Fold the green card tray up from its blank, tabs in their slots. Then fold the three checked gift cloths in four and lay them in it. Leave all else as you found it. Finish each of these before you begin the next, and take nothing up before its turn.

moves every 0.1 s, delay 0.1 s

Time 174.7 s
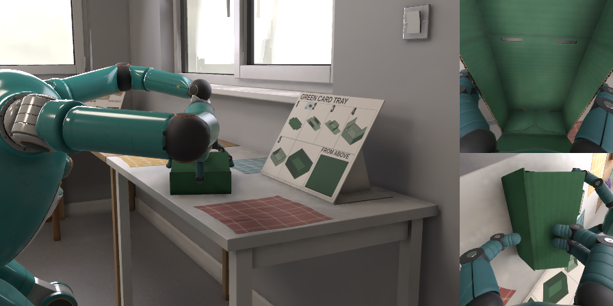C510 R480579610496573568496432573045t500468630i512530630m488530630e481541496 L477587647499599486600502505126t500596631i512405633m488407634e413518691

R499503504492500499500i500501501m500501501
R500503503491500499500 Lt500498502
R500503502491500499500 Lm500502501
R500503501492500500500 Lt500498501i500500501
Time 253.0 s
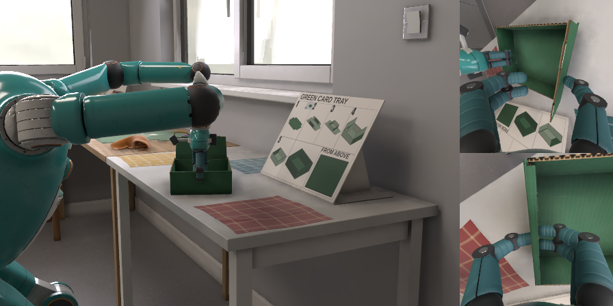C510 R480587608500600499495501600004t500488629i512509629m488509629e484530535 L478564657503583444497556583056t500553646i512479629m488481629e402517699

L498497524495500500500t500498500i500501500
L498498525494500500500t500497500
R500502501 L499499526494500500500t500497500i500495500m500493500
L499502527495500500500t500496500i500495500
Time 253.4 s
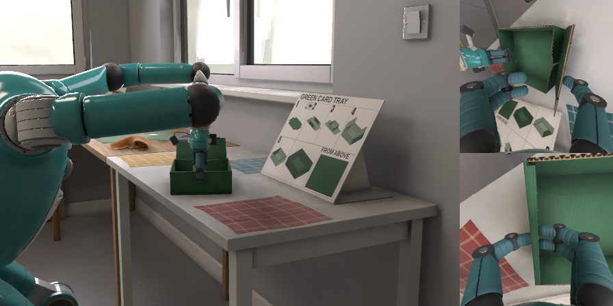C510 R480587608500600499495501600004t500488629i512509629m488509629e484530535 L477562667503578437497563578055t500552646i512479629m488481629e400519700

L499505526495500500500t500496500i500496500m500495500
L499510525496500500500t500513500i500493501m500493501
L500512525496500500500t500510499
R500503501 L500513523496500500500t500508499
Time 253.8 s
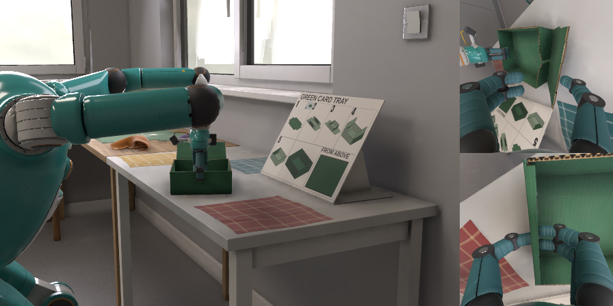C510 R480587608500600499495501600004t500488629i512509629m488509629e484530535 L477564678503573432497568573059t500550646i512474630m488474630e402523700

L499515520496500500500t500502499
L499516517495500500500
L500516514495500500500t500499500
L501517511495500500500t500498500
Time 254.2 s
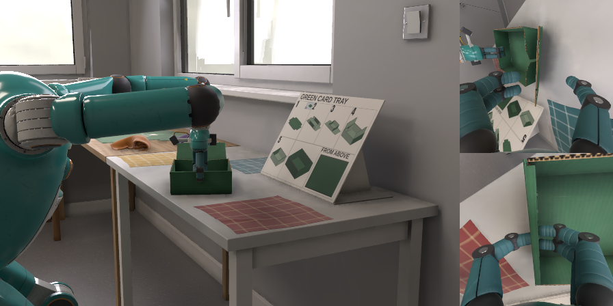C510 R480587608500600499495501600004t500488628i512509629m488509629e484530535 L476570687503568427497573568072t500559646i512469630m488470630e407529698

L500517509495500499500t500497500
L500517507496500500500t500496500
L500515505496500500500
L501510502t500497500
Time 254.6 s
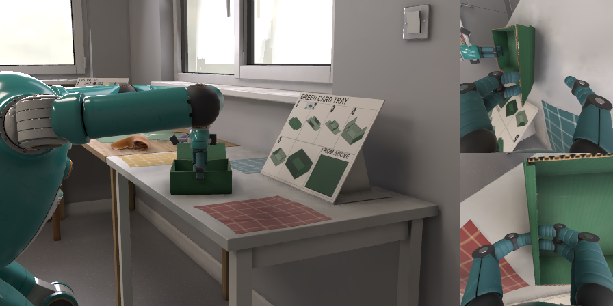C510 R480587608500600499495501600004t500488628i512509629m488509629e484530535 L476577691504563422497578563069t500556646i512469630m488470630e412536694

hold
L500500501
hold
Lt500502500
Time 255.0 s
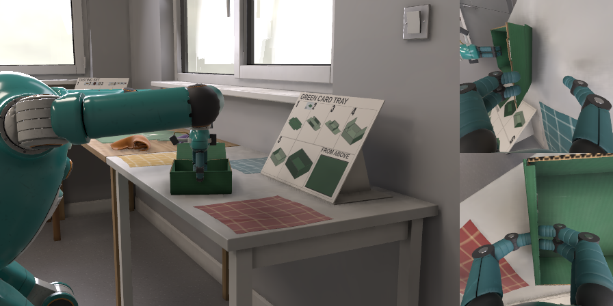C510 R480587608500600499495501600004t500488628i512509629m488509629e484530535 L476579692504561421497579561066t500553646i512469630m488470630e415539692

Lt500500502i500505499m500505499
Lt500488502i500510497m500510497
Lt500478501i500513495m500514495
Li500510496m500510496
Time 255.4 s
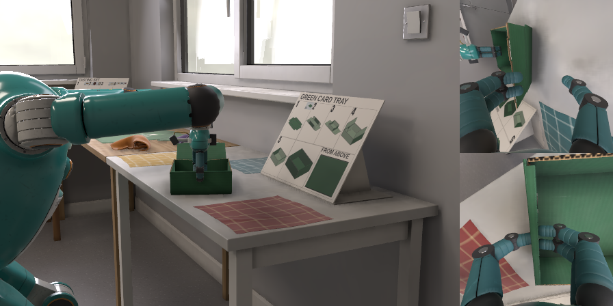C510 R480587608500600499495501600004t500488628i512509629m488509629e484530535 L476579692504561421497579561056t500548647i512475629m488476629e416539692

Lt500518498i500492503m500492503
Lt500517498
Lt500516498
Lt500504498
